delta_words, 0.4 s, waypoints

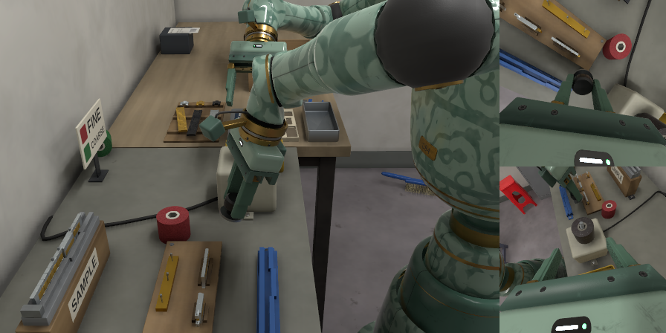R 2 350 885, -11 64 -76, -99 0 15, 84. L -30 426 642, -32 95 -1, -29 -9 95, 34. Base. Camera 528, -1 49 87, 100 2 0

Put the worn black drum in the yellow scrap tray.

R left 1 down 1 near 5 L left 26 up 116 near 20 tipaway 4 ccw 23 tipright 14 close 34 B500500500
